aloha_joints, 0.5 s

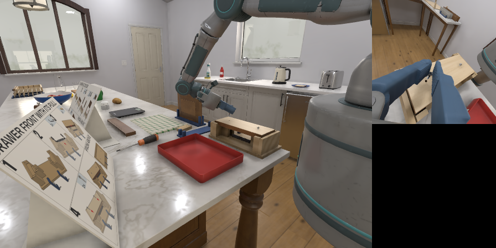R joints -2 72 71 -39 89 -29, 544 -140 141, -59 -65 -48, -76 65 6, 7. Torso joints 423. Base. Camera -5 560 374, 75 -58 -33, -62 -78 -2
[-0.031, 1.253, 1.241, -0.682, 1.550, -0.513, 0.08, 0.423, 0.000, 0.000, 0.000]

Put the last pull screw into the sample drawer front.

[-0.032, 1.277, 1.222, -0.682, 1.545, -0.510, 0.06, 0.423, 0.000, 0.000, 0.000]
